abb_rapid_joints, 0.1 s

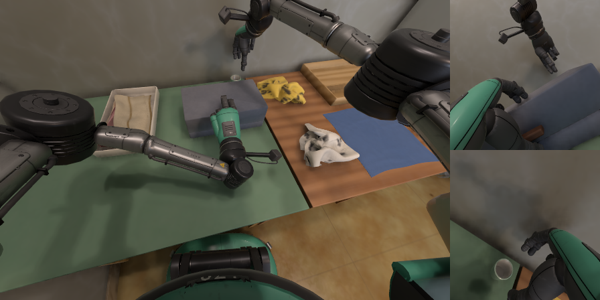R joints 102 15 -86 43 72 -55 23, 778 -109 120, 3 1 -100, 99 16 3, 66, tips 15 7 124, 24 87 126, 7 88 125, -10 40 66, -21 39 60. L joints 91 11 -115 108 -13 -107 116, 533 -45 68, 79 4 -62, -61 -11 -78, 78, tips 15 0 125, 24 -93 126, 6 -94 126, -10 -40 66, -21 -39 60. Torso joints 160. Base. Head -4 44. Camera 180 -6 425, 53 -5 -84, -7 -100 2
T_ROB_R: MoveAbsJ [102.2,15.2,-85.6,43.0,72.4,-55.2,22.7], vmax, fine, tool0;
T_ROB_R: g_MoveTo 65.9;
T_ROB_R: Set_thumb [15.1,6.6,124.5];
T_ROB_R: Set_index [23.5,87.3,125.6];
T_ROB_R: Set_middle [6.8,87.6,125.0];
T_ROB_R: Set_ring [-9.7,40.2,65.9];
T_ROB_R: Set_little [-21.2,39.2,59.7];
T_ROB_L: MoveAbsJ [91.1,11.4,-114.7,108.3,-13.4,-107.1,115.8], vmax, fine, tool0;
T_ROB_L: g_MoveTo 78.2;
T_ROB_L: Set_thumb [15.0,-0.3,124.5];
T_ROB_L: Set_index [23.7,-93.4,125.7];
T_ROB_L: Set_middle [6.3,-93.7,125.5];
T_ROB_L: Set_ring [-10.2,-40.0,66.4];
T_ROB_L: Set_little [-21.3,-39.3,59.9];
Set_torso [159.9];
Set_base [0.0,0.0,0.0];
Set_head [-3.9,44.0];

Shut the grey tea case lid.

T_ROB_R: MoveAbsJ [99.5,11.8,-85.5,38.0,71.4,-51.9,21.5], vmax, fine, tool0;
T_ROB_R: g_MoveTo 66.0;
T_ROB_R: Set_thumb [15.3,6.3,124.5];
T_ROB_R: Set_index [23.6,87.6,125.6];
T_ROB_R: Set_ring [-9.8,40.0,66.4];
T_ROB_R: Set_little [-21.4,39.2,59.3];
T_ROB_L: Set_thumb [15.1,-0.2,124.5];
T_ROB_L: Set_index [23.6,-93.6,125.6];
T_ROB_L: Set_middle [6.3,-93.6,125.5];
T_ROB_L: Set_ring [-10.3,-40.2,66.4];
T_ROB_L: Set_little [-20.6,-39.5,59.5];
Set_base [0.1,0.1,0.0];
Set_head [-3.8,44.0];
